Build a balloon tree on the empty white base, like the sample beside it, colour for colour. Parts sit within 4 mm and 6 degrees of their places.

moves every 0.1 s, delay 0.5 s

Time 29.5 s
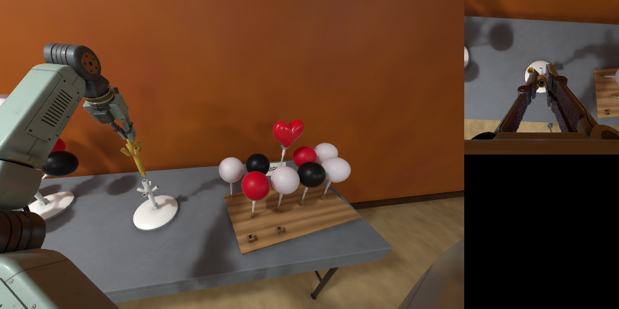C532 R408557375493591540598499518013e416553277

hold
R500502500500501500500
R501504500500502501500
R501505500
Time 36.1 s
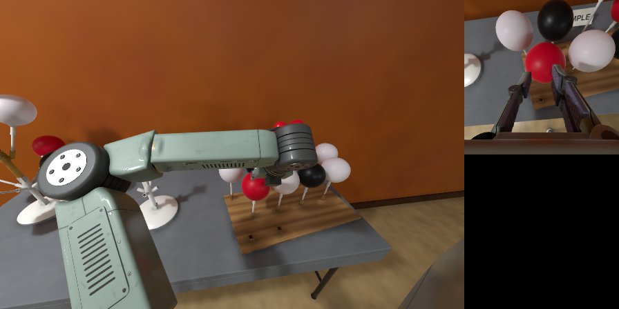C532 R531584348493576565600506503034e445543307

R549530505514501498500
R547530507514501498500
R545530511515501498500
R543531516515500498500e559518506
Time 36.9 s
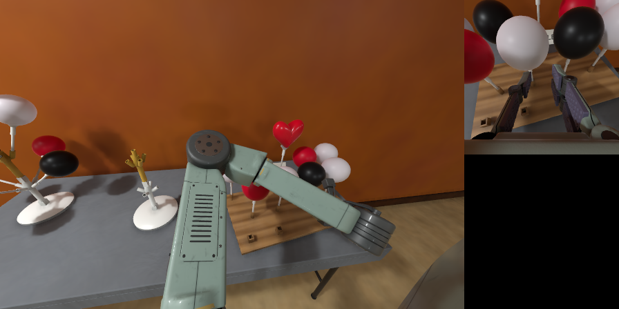C532 R573608351497547588600503502034e495549326

R506511527
R501507520
R498503512500500500500
hold
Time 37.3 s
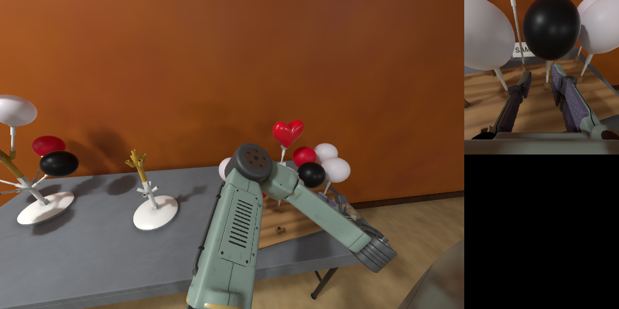C532 R587620361497528596600500503034e514558327

hold
hold
R500503506
R499506512
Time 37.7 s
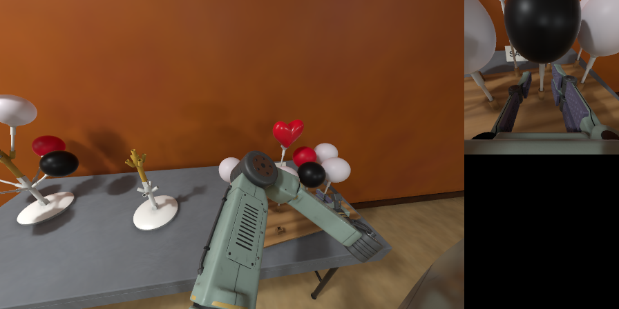C532 R589624370497525597600500503034e515562327

R498510517
R498511519500501501490
R499509520
R500507519
R499505516
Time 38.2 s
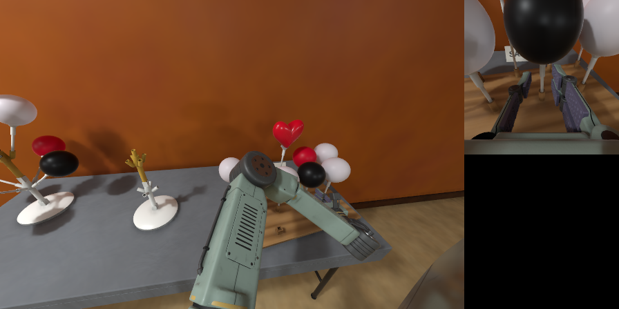C532 R589624372497525597600500503035e515563328

R499503513
R500501507
hold
hold
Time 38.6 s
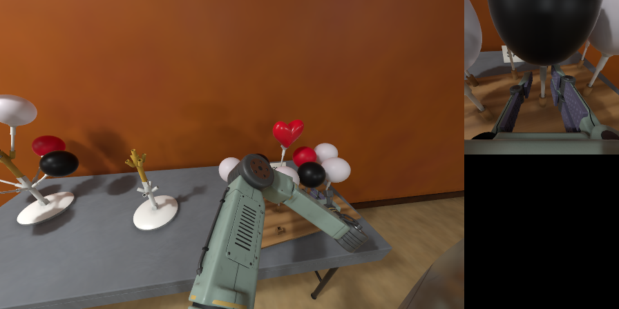C532 R588628379497525597600501503025e514566329

R500500500500500500476
hold
hold
hold
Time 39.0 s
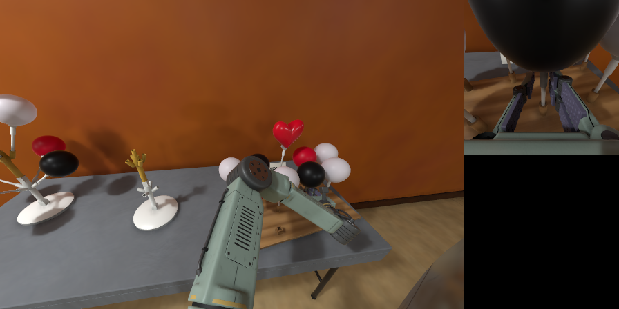C532 R588630384497525597600501503024e513566329

hold
hold
R499499500500499499500
hold
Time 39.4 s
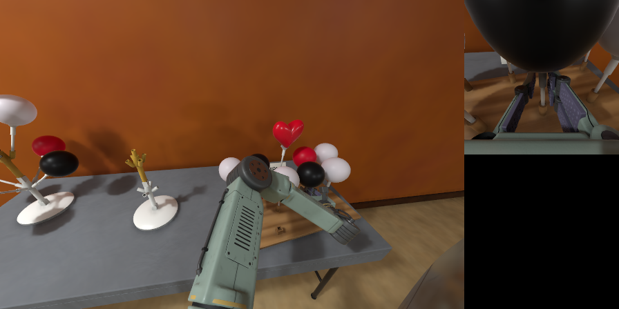C532 R589630384498525597600501502015e513566329

hold
hold
R500491500e500491498
R500482500
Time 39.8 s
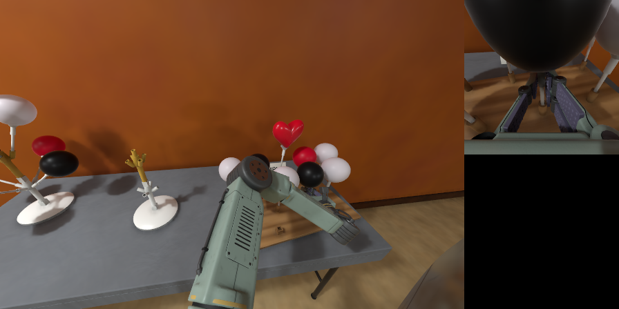C532 R588630384498525597600501502011e513566329

R500473499
R500471499
R501466499500501499500
R501463498499502497500e487475495
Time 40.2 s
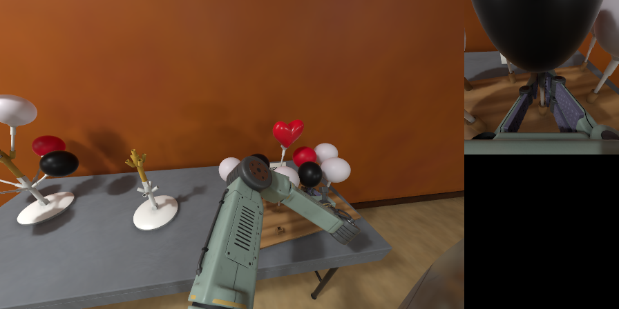C532 R588629384497525597600500503009e513565329

R500458494496505493500e475473495
R497453489493507489500e458481498
R488453484491507486500e444494501
R478457481491504485500e442501500
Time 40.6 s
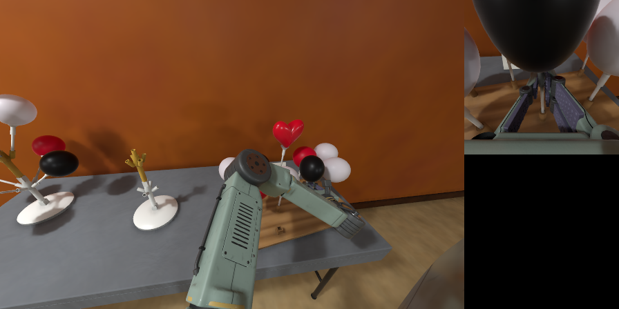C532 R588618384497525597600500503009e510557327

R469462479491501486500e444508499
R462467478491499488500e447510496
R456472479491496489500e449507492
R453476480491494491500
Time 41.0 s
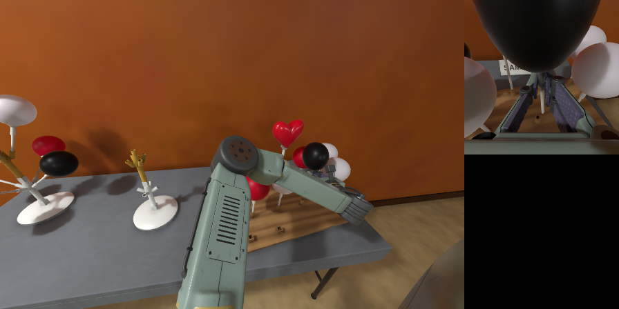C532 R587599380508532594599488496009e494550326

R450480481491493493500
R448483481491492494500
R447486482492491494500
R446489484492491495500
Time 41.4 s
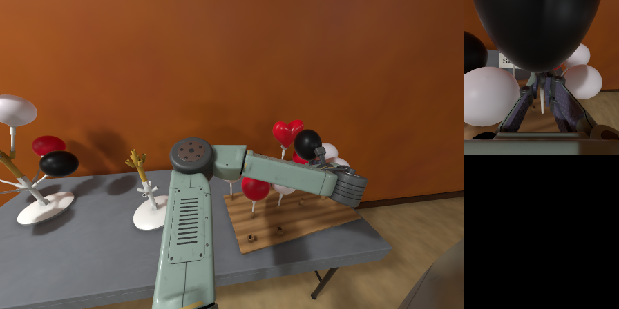C532 R574584371517542589595468497009e471553324

R444491485492490496500e458498473
R445492486493490496500e460498470
R444493487493490496500
R443495488493490497500
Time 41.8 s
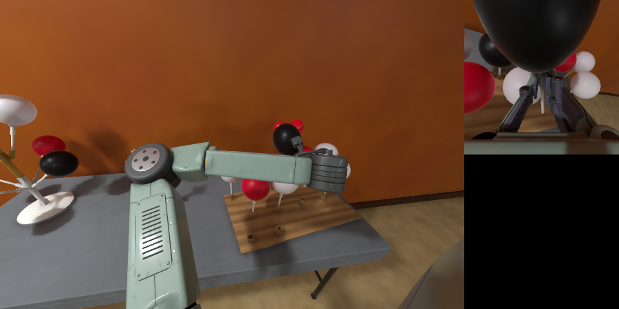C532 R553575362514551585590458510009e453553317

R441496490493489498500
R442497490494489498500e465499457
R442499491494489498500e466500454
R442500492494489498500
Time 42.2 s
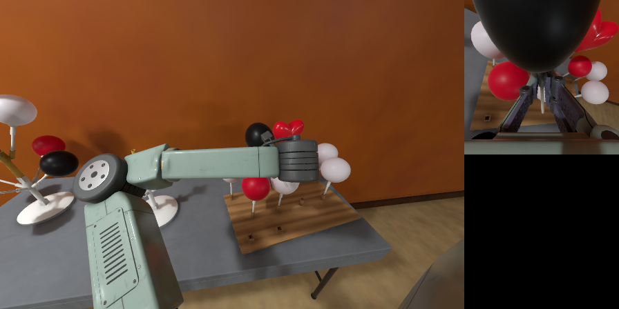C532 R531571355507558581585454526009e436554305

R441502493494490498500e473509455
R442502495495490498500e476503450
R443502495496490498500
R443503496496490498500
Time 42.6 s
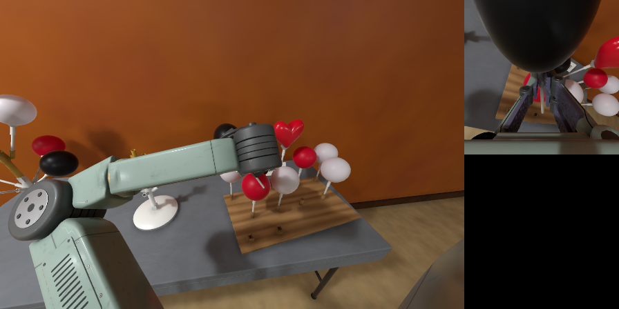C532 R507569351498565576578454541009e421556288

R443505498496490499500
R442506499496490499500
R443507500497490499500
R444508501497490499500
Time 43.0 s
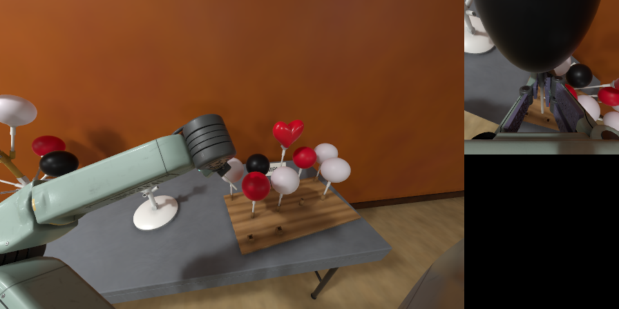C532 R482570348489570570570455556009e411561268

R444509502497491499500
R444510503498491499500
R445510505499491499500
R446512506499491498500e498515488
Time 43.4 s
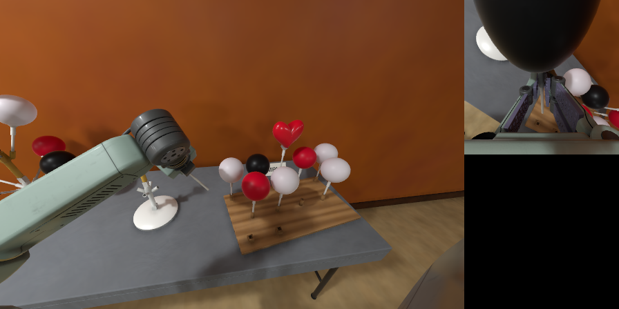C532 R458572346482575564560457567009e406568255

R445513508500492498500e499516492
R445514510500492499500
R448514511501493499500
R448516513501493499500
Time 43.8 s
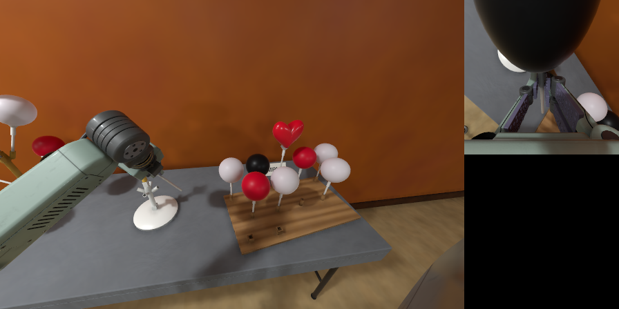C532 R434576347476577558549458576009e405574246

R448518515502493498500
R450519517503493498500
R452521519504494498500
R455520521504495498500
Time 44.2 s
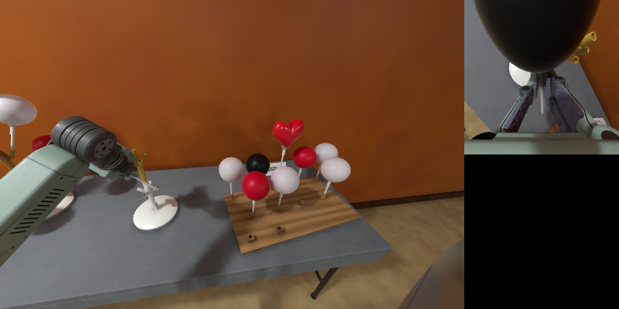C532 R411581351472579555539457582009e404579243

R462520521504496498500
R470518519505497499500
R480516517505498499500
R490513513
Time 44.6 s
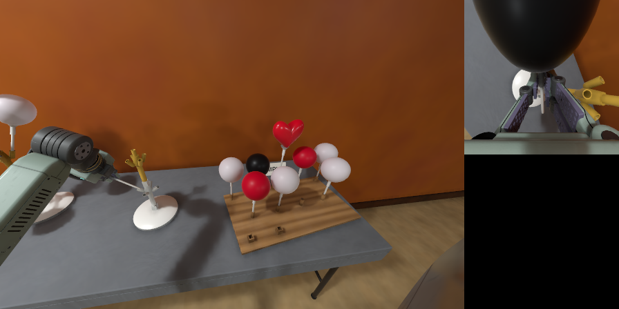C532 R389589357469579554529454584009e404585245

R502510509502500500500
R509508505
R508505502
hold
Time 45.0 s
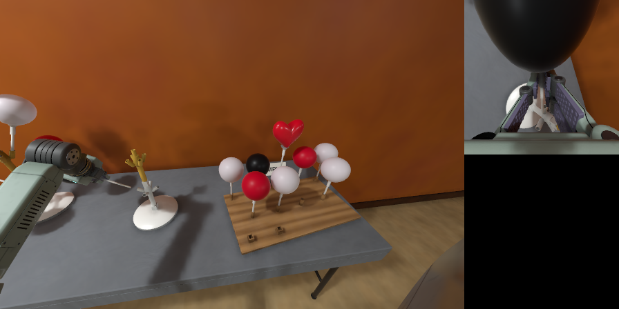C532 R373598364469577556523449583009e405590249

hold
hold
R501500500
R503500500499501500500
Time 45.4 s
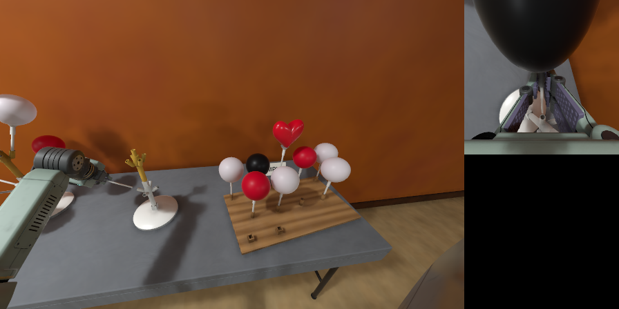C532 R374602367469575558523446581009e405593250

R505502501
R505503501
R505503501
R505503500
R505503501
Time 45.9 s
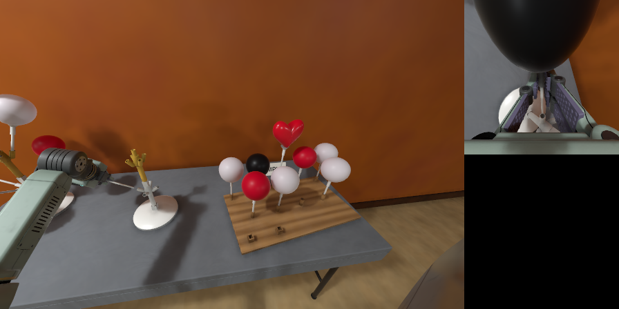C532 R374602367469575558523447581009e405592250

R504504501
R505503501
R505503500
R505503500
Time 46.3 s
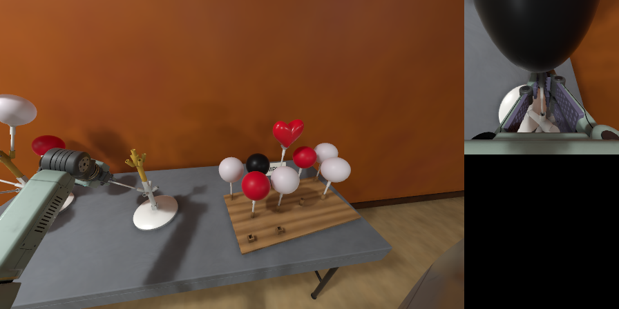C532 R376603368469576558523447582009e405593250

R504504501
R504503501
R505503501
R505503501
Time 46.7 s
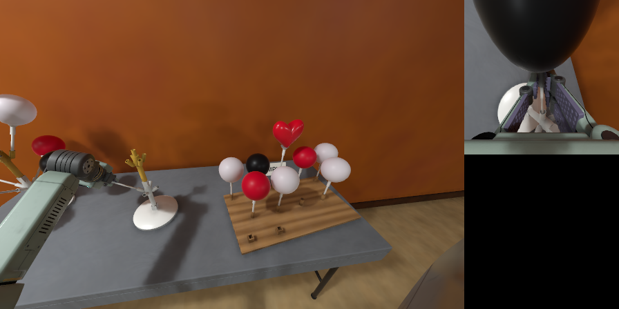C532 R379605368469576558523447582009e405594250

R505504501
R505504501
R505503501
R505503500
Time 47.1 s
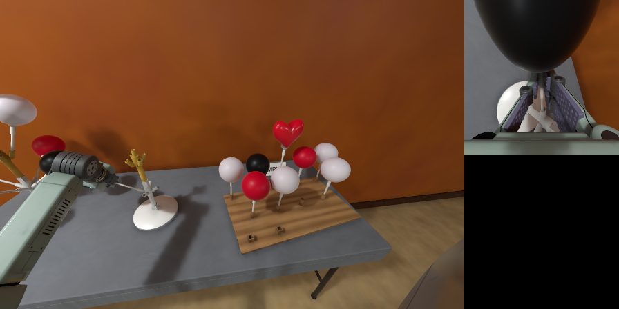C532 R380606368469576558523447582009e405595250

R506505501
R499501501
hold
hold
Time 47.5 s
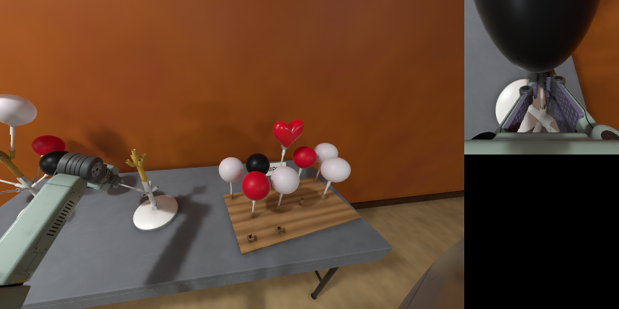C532 R382608369469576558523447582009e405596250

hold
R500501500500500500500
R500501500
R500501500500500500533
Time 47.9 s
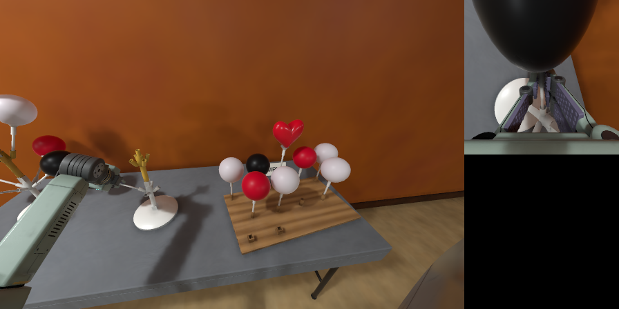C532 R383608369469576558523447582009e405596250

R500501500
hold
hold
hold
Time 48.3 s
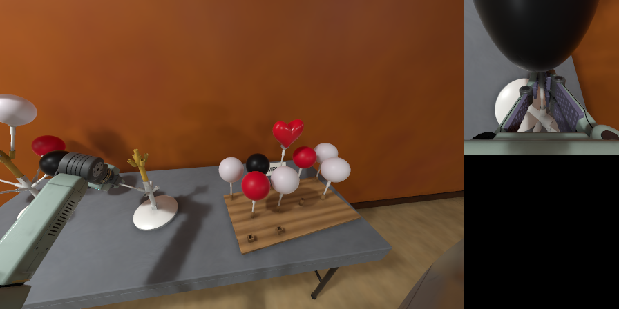C532 R383608369469576558523447582009e405596250

hold
hold
hold
hold
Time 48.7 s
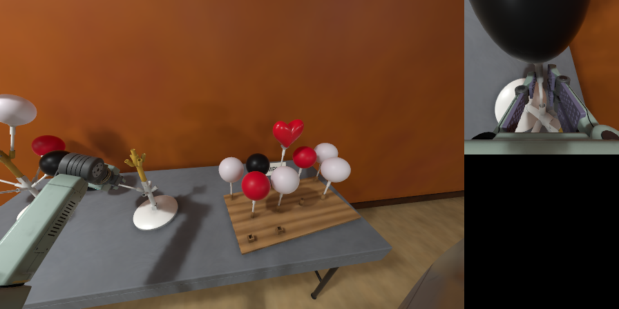C532 R383608369469576558523447582032e405596250

hold
R503493495500500500492
R506486489
R508480485
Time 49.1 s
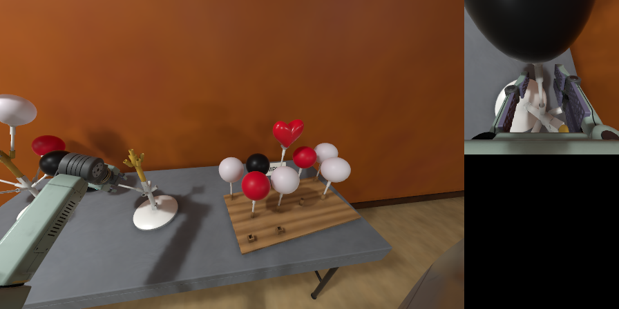C532 R383608369469576558523447582042e405596250

R508480483
R509484484501502502500
R512492485503505504500
R517497484505507507500
R522501483506510509500
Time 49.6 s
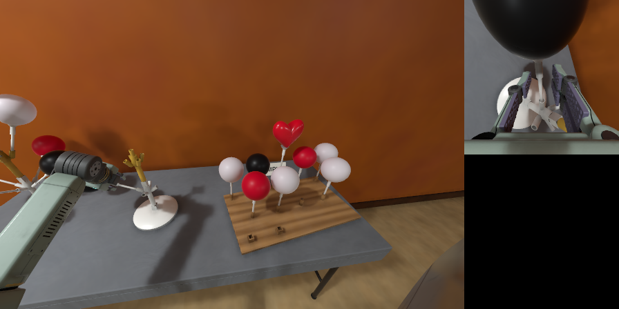C532 R385603365469576558523447582034e405594247

R526505484507512510500
R528510486507513510500
R531514490507514511500
R533516494507514511500
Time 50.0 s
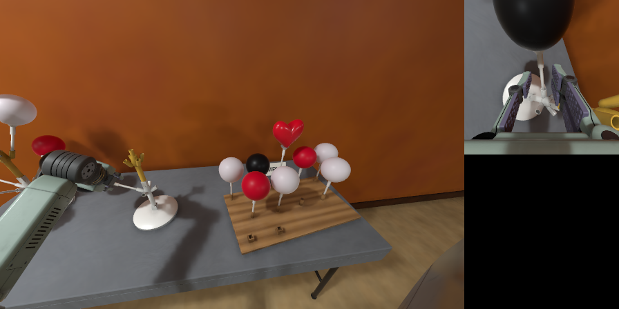C532 R390598358468571563531445578034e405595239

R536519498507515510500
R537522501507515509500
R540525504507516509500
R541525507506516508500e515525489
